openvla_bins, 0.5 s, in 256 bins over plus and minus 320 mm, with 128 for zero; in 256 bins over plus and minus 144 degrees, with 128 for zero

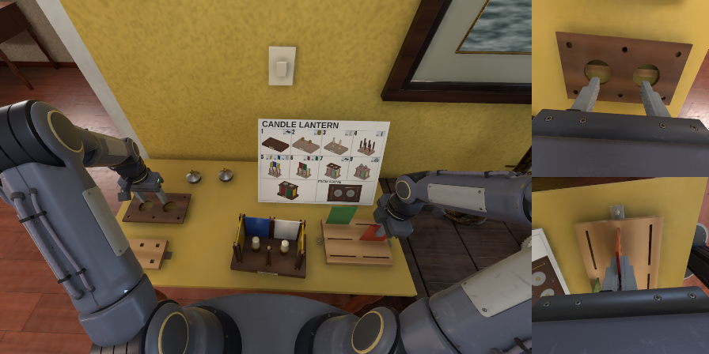R 338 162 686, 0 62 78, -4 78 -62, 2. L -380 74 778, 0 62 78, -100 -3 3, 60. Base. Camera 1527, 0 -62 -78

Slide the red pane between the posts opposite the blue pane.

118 108 100 128 128 128 1 128 128 128 128 128 128 138 128 128 128
